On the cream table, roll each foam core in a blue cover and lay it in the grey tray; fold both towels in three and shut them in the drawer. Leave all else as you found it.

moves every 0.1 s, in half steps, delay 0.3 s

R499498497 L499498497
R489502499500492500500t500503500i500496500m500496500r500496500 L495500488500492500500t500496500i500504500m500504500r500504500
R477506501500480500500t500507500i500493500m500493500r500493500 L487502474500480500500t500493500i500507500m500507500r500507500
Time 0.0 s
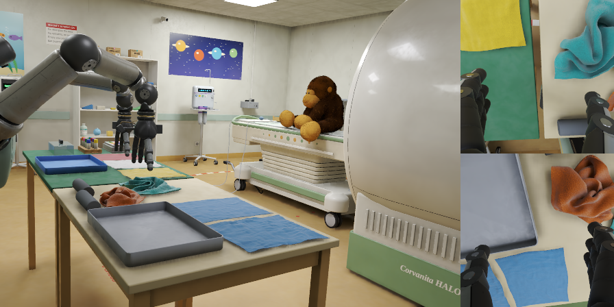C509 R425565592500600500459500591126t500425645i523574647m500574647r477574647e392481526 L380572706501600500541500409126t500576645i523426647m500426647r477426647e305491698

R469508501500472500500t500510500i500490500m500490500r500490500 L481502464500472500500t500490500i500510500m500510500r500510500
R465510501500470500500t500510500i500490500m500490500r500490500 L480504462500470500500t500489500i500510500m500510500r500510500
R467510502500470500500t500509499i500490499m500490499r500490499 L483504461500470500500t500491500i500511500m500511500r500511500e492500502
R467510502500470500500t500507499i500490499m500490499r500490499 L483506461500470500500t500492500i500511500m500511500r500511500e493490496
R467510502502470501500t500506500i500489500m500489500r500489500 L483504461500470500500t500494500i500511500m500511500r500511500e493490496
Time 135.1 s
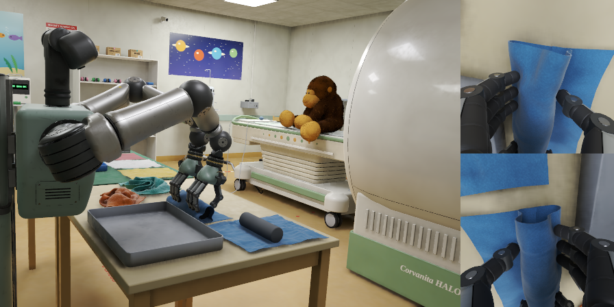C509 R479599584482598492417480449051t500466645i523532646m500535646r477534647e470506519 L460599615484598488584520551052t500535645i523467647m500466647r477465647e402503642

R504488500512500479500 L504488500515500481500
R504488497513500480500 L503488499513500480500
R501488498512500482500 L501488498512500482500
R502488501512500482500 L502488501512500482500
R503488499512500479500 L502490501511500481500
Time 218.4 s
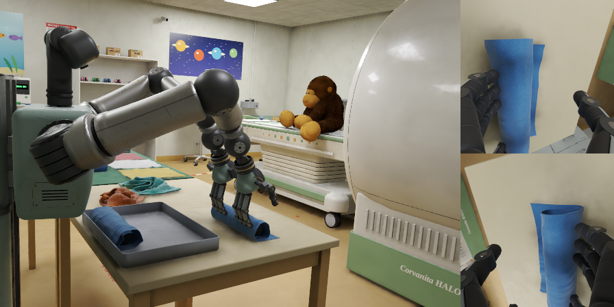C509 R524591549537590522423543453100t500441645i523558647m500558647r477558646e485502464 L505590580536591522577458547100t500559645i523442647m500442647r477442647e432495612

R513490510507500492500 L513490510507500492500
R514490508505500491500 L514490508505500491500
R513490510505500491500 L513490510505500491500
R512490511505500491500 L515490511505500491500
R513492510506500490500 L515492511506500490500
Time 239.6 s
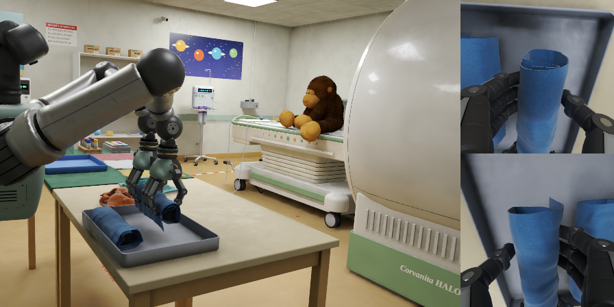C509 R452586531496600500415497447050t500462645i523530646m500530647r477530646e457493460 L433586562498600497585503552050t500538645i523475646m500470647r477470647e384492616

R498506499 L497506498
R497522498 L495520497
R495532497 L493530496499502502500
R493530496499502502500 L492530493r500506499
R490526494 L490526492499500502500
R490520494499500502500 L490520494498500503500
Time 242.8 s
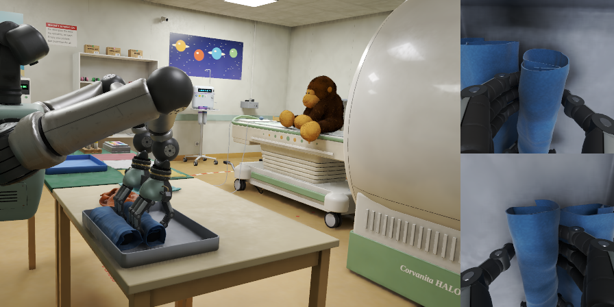C509 R442601526483598494416483448050t500462645i523530646m500530647r477530646e461502461 L423600557487598488584517552050t500538645i523475646m500470647r477470647e388503620

R500494500t500491500m500512500 L502494501t500509500i500487500r500488500
R502494501499500502500i500506500m500506500 L502494501499500502500
R502494501 L502494501
R502492501499500502500t500499500 L502492501499500502500
R501490503 L502490501e497490496
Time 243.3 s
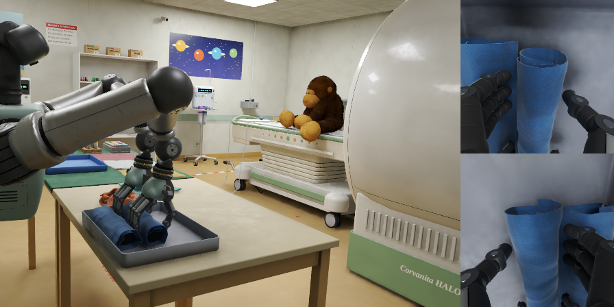C509 R443600526482598493416481449071t500455645i523544646m500544647r477544647e461502462 L424599557485598487584519551071t500545645i523457647m500456647r477456647e388503620

R499488502 L502488501
R500484500 L500484500
R500480500 L498480499
R500474500499500497500 L500474500501500498500
R500468500500500496500 L502468501502500497500
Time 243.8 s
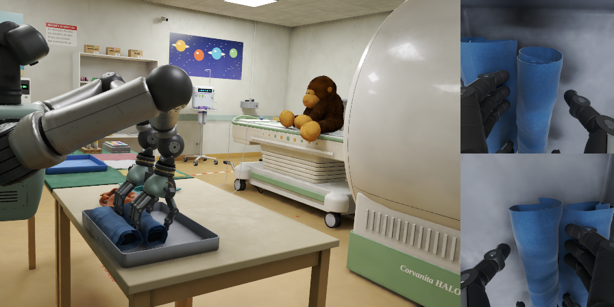C509 R444597527481598493417480449073t500454645i523545647m500545647r477545646e461501462 L425597558484598487583520551073t500546645i523455647m500455647r477455647e388501619

R498458499501500494500 L500458500505500496500
R498448499502500492500e480464491 L498448499506500494500
R500442500504500489500e467444489 L500442500509500491500
R502436501506500485500e462440486 L503436502511500488500
R505432503508500482500e466450483 L506432501513502484500e473446474
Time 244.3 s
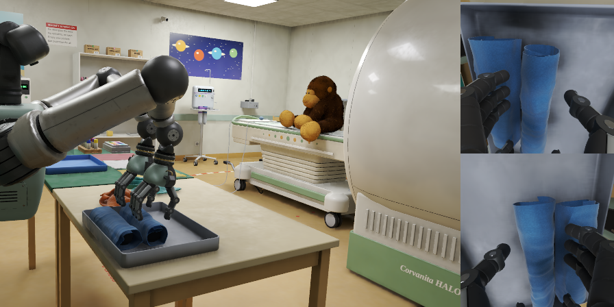C509 R444589527484599493416483449073t500454645i523545647m500545647r477545646e458497461 L425588558487598489584517552073t500546645i523455647m500455647r477455647e385497619

R508432507509498480500e469460482 L510432503514502483500e464434466
R505458503507498488500e481478489 L505458503509500489500e473454474
R500486500502500497500 L500486500
L502500501
hold
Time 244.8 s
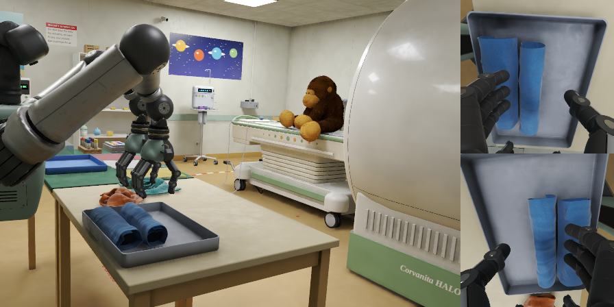C509 R446572528500600500415500447073t500454645i523545647m500545647r477545646e449483456 L427571559500600500585500552074t500546645i523455647m500455647r477455647e377483613

hold
hold
L495498497
R497498498 L497498498
hold
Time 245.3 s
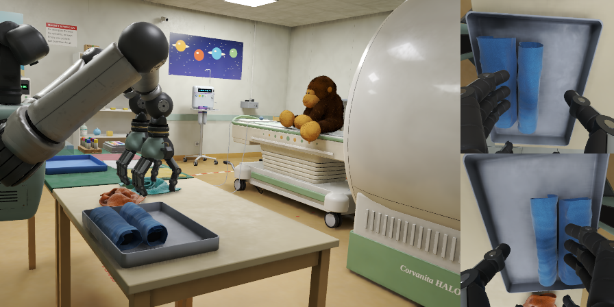C509 R447571528500600500415500448073t500454645i523545647m500545647r477545646e448482456 L428571559500600500585500552074t500546645i523455647m500455647r477455647e376481612

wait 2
B498501500
B493505501
B487511503
B479517505
B472522506
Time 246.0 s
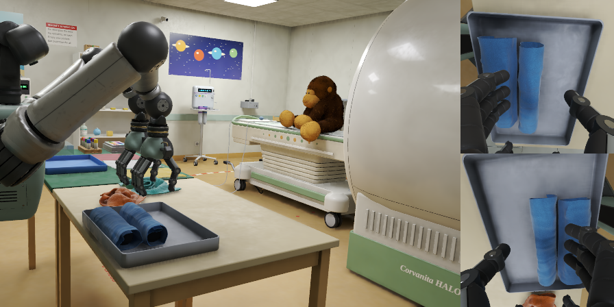C509 R446571528500600500415500448073t500454645i523545647m500545647r477545646e448482455 L427571559500600500585500552074t500546645i523455647m500455647r477455647e375481612

B465526507
B459530508
B455534510
B452537511
B449539511
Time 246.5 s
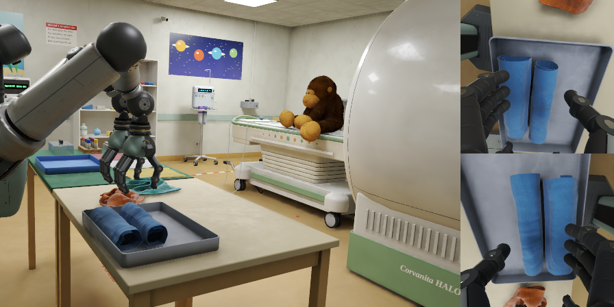C509 R430571534500600500416500446073t500454645i523545647m500545647r477545646e433482461 L411570564500600500584500554074t500546645i523455647m500455647r477455647e358481616

B447540511
B445541511
B445542511
B445542512
B448539511
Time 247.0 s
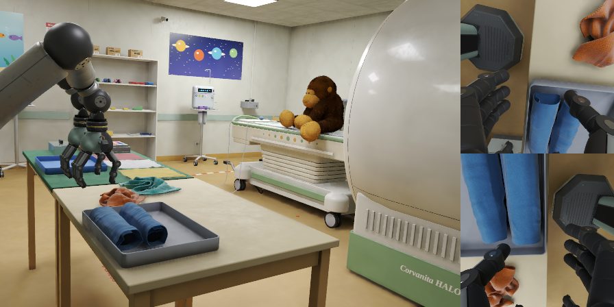C509 R396571545500600500418500443073t500454645i523545647m500545647r477545646e402482472 L375570574500600500582500557074t500546645i523455647m500455647r477455647e320481624

B451537510
L505500496502500501500 B454535510
L499498497 B460530509
B464527508
B471523506
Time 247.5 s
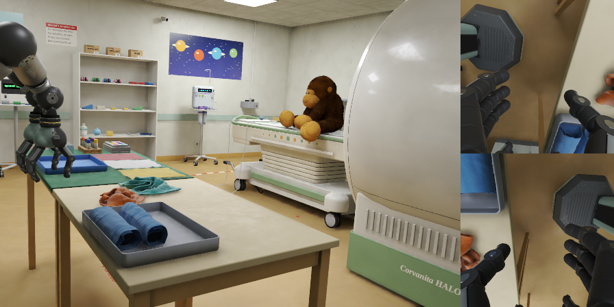C509 R358571555500600500420500439073t500454645i523545647m500545647r477545646e367482482 L336570583500600500580500561074t500546645i523455647m500455647r477455647e279481631

B478518504
B485512503
B491506502
hold
hold
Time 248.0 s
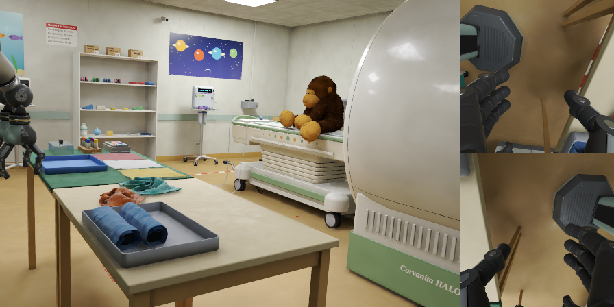C509 R334571560500600500422500437073t500454645i523545647m500545647r477545646e346482488 L311570588500600500578500563074t500546645i523455647m500455647r477455647e254481634

hold
hold
hold
hold
hold
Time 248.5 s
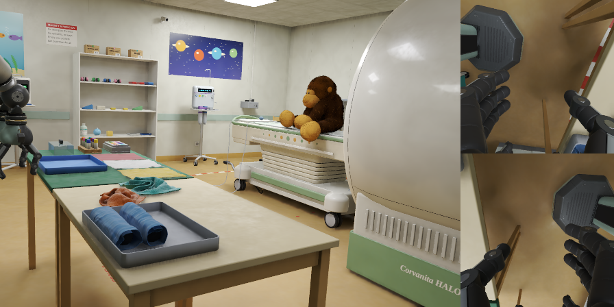C509 R332571560500600500422500437073t500454645i523545647m500545647r477545646e343482489 L309571588500600500578500563074t500546645i523455647m500455647r477455647e251481634

hold
R507488504507502504500t500498500i500502500m500502500r500502500 L494520510498502495500t500502500i500498500m500498500r500498500
R514476508511504509500t500495500i500505500m500505500r500505500 L488540518497504489500t500506500i500494500m500494500r500495500
R517470510515504511500t500492500i500508500m500508500r500508500 L485546523495506488500t500509500i500491500m500491500r500492500
R519472511515504511500t500489500i500510500m500511500r500510500 L486546524493506487500t500511500i500489500m500489500r500489500
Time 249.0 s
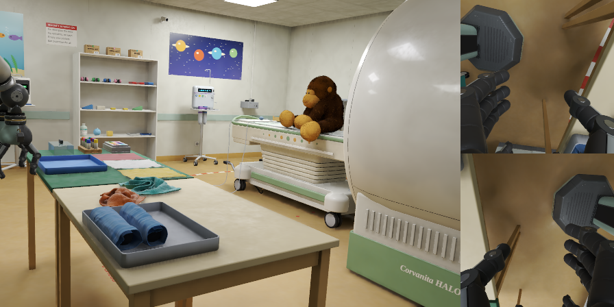C509 R332571560500600500422500437073t500454645i523545647m500545647r477545646e343482488 L309570588500600500578500563074t500546645i523455647m500455647r477455647e251480634

R518472508515504511500t500488500i500511500m500512500r500511500 L487546523494504485500t500512500i500489500m500489500r500488500
R517472510515504511500t500488500i500512500m500512500r500512500 L487546523496504486500t500512500i500489500m500489500r500488500
R517472510515504511500t500488500i500512500m500511500r500512500 L486546522496506486500t500511500i500489499m500489499r500489499e472536535
R518472508515504511500t500489500i500512500m500510500r500512500 L486548522495506488500t500513499i500490499m500489499r500490499e469538535
R517472510516504509500t500489501m500510500r500506501 L486546522495504488500t500510500i500493500m500490500r500492500e467542534
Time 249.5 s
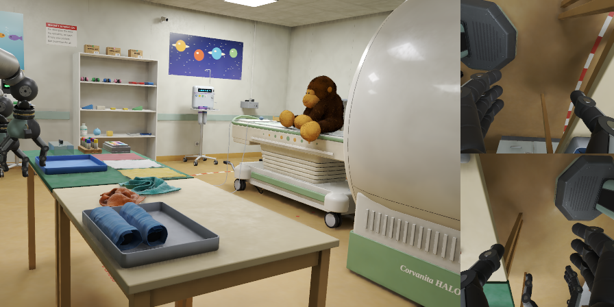C509 R336564563491599513420501440095t500444645i523555647m500556647r477555647e346485479 L306583595511599495580494559096t500557645i523443647m500443647r477443647e244490645

R517474510515504511500t500493501i500507500m500507500r500507500 L487548523496504486500i500494500m500494500r500493500e464546535
R517472510515502511500t500496500 L487546523496506486500i500495500m500497500e463548534
R518472508515504511500t500497499 L486546524495506488500t500503500i500497500m500499500e459550532
R518474508515504511500 L485548523495506488500
R517474510515504511500 L487548523496504486500
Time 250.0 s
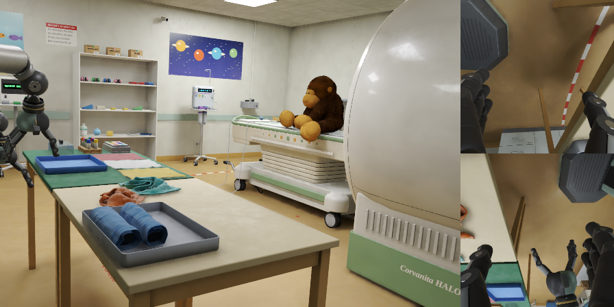C509 R341557567482595527418501443126t500427646i523572647m500573647r477571647e349489471 L304596601523597491582486556126t500573645i523429647m500427647r477428647e236501655

R517472510515504511500 L488546521496504486500e450568527
R517472510515504511500 L487546523495506488500e442570525
R516474509515504511500 L487546523493506487500e437568518
R516476509514504508500 L488542521495504488500e444558510
R510484503509502505500 L490526513498502492500e463538505
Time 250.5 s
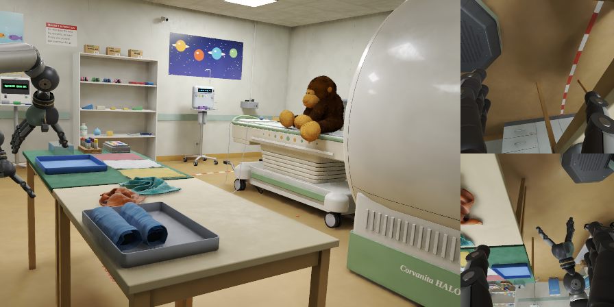C509 R347550570474588540416500446126t500424645i523574647m500574647r477574647e351493465 L301609607533593485583479552126t500576645i523426647m500426646r477426647e223516663

hold
L499498497
R499500497
hold
hold
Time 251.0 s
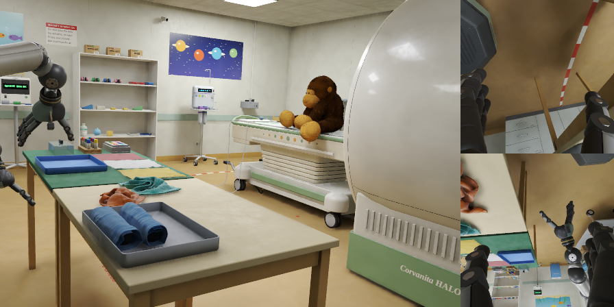C509 R350545572470582549415500448126t500424645i523574647m500574647r477574647e352496462 L299617612540589480582474550126t500576645i523426647m500426647r477426647e211528666

R498498499 L500498500
R500498500
hold
hold
hold
L501510498498488495500
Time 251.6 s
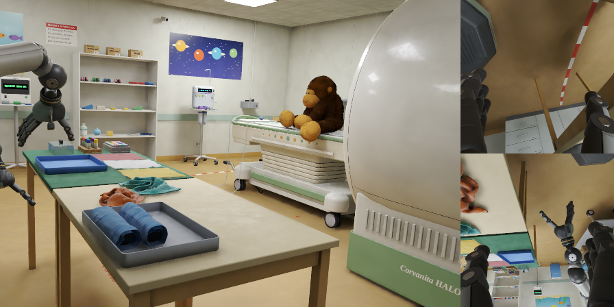C509 R350545572470582549415500448126t500424645i523574647m500574647r477574647e352496462 L299618612540590480582474550126t500576645i523426647m500426647r477426647e212528666

L504520497494476490500
L504524497493472487500
L503524499493472487500
L504524497493474487500
L504524497493472487500e480542498
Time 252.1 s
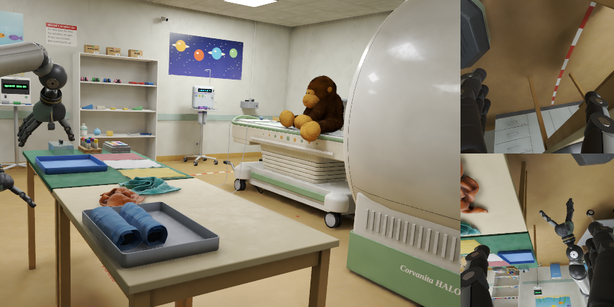C509 R350545572470582549415500448126t500424645i523574647m500574647r477574647e352496462 L300620612546587483575472560126t500576645i523426647m500426647r477426647e210531666

L504522497493472487500e483540497
L504524497493472487500
L504522497493474487500
L504524497493474487500
L504524497493472487500
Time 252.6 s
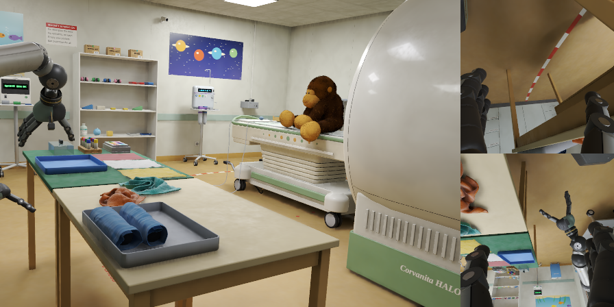C509 R350545572470582549415500448126t500424645i523574647m500574647r477574647e352496462 L302627612559580491553469579126t500576645i523426647m500426647r477426647e205540666

L505522496493472487500
L505524496492472486500e501548494
L505524496493474487500e502554492
L504524497493472487500e514554492
L505522498493472487500e525552491
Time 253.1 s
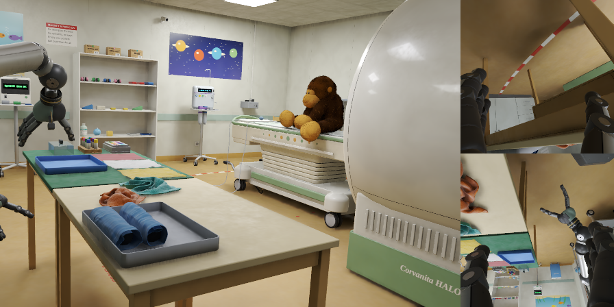C509 R350545572470582549415500448126t500424645i523574647m500574647r477574647e352496462 L303634612569572503527471592126t500576645i523426647m500426647r477426647e205549665

L505522498494472485500
L506524497494472485500
L505524498493472487500
L507522499493472487500
L506522497494472485500
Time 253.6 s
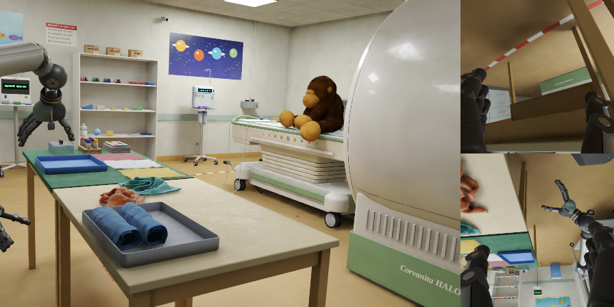C509 R350545572470582549415500448126t500424645i523574647m500574647r477574647e352496463 L305641611574565517499476597126t500576645i523426647m500426647r477426647e209564662

L506522497494472485500
L505524498493470487500e518582448
L505522498493472487500e500580443
L506522497493472487500e488578436
L506522497493474487500e472576427
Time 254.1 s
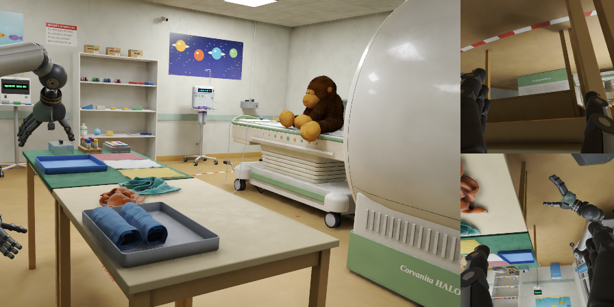C509 R350545572470582549415500448126t500424645i523574647m500574647r477574647e352496462 L307648611575558532472484595126t500576645i523426647m500426647r477426647e219584653

L503512499498484492500e474548451
hold
L500498500
L498498499500500500500
L498498499
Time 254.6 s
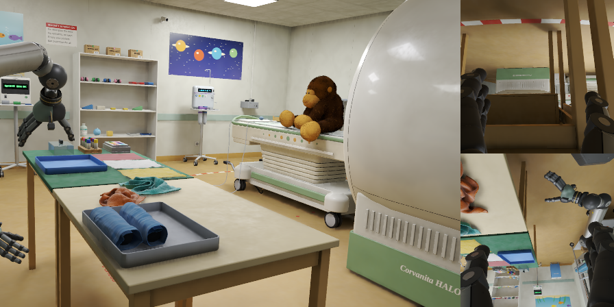C509 R350545572470582549415500448126t500424645i523574647m500574647r477574647e352496462 L308653611572553544452492588126t500576645i523426647m500426647r477426647e214603638

L498498499500502500500
R497500489498506499500 L491492500504512505500e476482519
R497500480494512499500 L486484501508524511500e455462535
R498500476494514499500 L482480499508532514500
R497502477494514499500 L484478500507532513500
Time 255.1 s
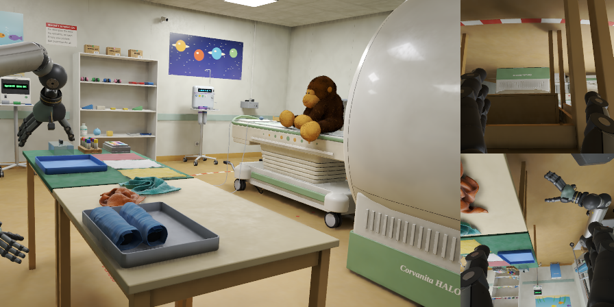C509 R350545572471582549414500448126t500424645i523574647m500574647r477574647e352496463 L308653611573553543454492588126t500576645i523426647m500426647r477426647e214603638

R501502478492514498500 L486478501507532513500
R499502477492514498500 L487476499508532514500
R497502477492514498500 L487474499508532514500
R497502477495514497500 L488474500507532513500
R497500477495514497500 L490472501506532515500
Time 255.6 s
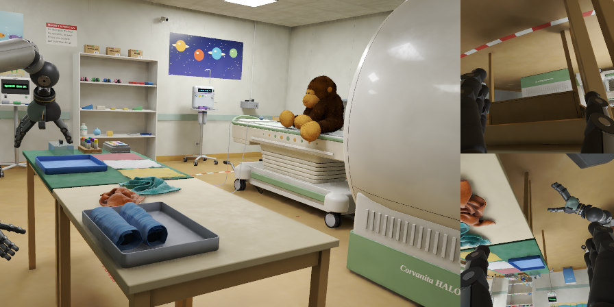C509 R350546566478586547408498460126t500424645i523574647m500574647r477574647e351496458 L304648611576560526482480596126t500576645i523426647m500426647r477426647e204588650

R496502479494512499500 L491472500507532516500
R497502480492514498500 L490470501508532514500
R495502481492514498500 L493470501507532513500
R493502480494514499500e490488494 L493470501507532516500
R495502481494514499500e490488494 L495468502507532516500
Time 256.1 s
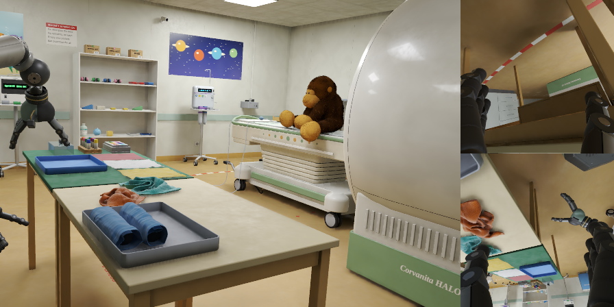C509 R350547560486589544404498473126t500424645i523574647m500574647r477574647e350495455 L301641611573568509514472595126t500576645i523426647m500426647r477426647e196568659

R495502481492514498500e494492499 L496468503507532516500
R495502481492514498500 L496468503507534516500
R494504483494512499500 L496466503508532514500
R494504483494512499500 L497464501508532514500
R492502482492514498500 L498466499509532517500
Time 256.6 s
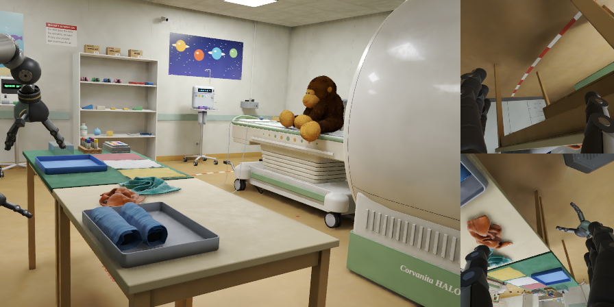C509 R349548555493592539401498486126t500424645i523574647m500574647r477574647e347493453 L300632612564577494544469584126t500576645i523426647m500426647r477426647e195555662

R491502483493514496500 L500464500509532517500
R492504486495514497500e492486502 L502464501508532514500e543476510
R491504488494514499500e489482503 L502462501508532514500
R491502488493514501500e487480507 L502462501509532512500
R489504487493516501500e489482508 L501462498510532510500
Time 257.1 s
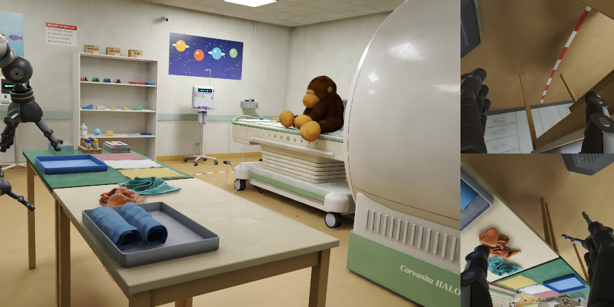C509 R347549551499594534400500499126t500424645i523574647m500574647r477574647e346491453 L299623612549585484571471564126t500576645i523426647m500426647r477426647e201550664

R489504487492518502500e492486510 L503458499511532509500
R488504489494520503500e496488511 L504458500510532506500e539472504
R490504490494520503500e490484510 L507456499510532506500e537468503
R489504487494518503500e483478509 L509452500510532506500e541468500
R489504487494518503500e488482509 L509452500510534506500e542462498
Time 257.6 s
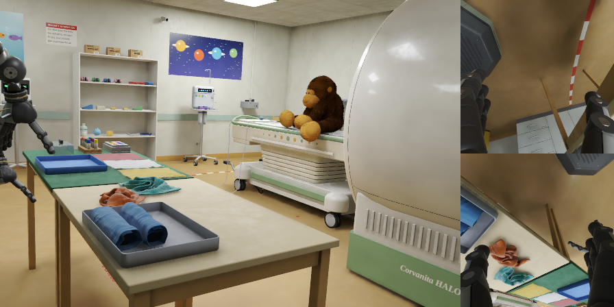C509 R345551548503596527401499515126t500424645i523574647m500574647r477574647e343487454 L300613612535591480589474537126t500576645i523426647m500426647r477426647e211543666

R488504489492520502500e495488513 L511450501510534506500e541452496
R488506489491520504500e497492514 L512450502510532506500e542446494
R488504489493518505500 L512450502511532504500e541444488
R488504489494518503500 L515446502511532504500e540440486
R486504488494520503500e492486510 L517444503510532506500e540436481
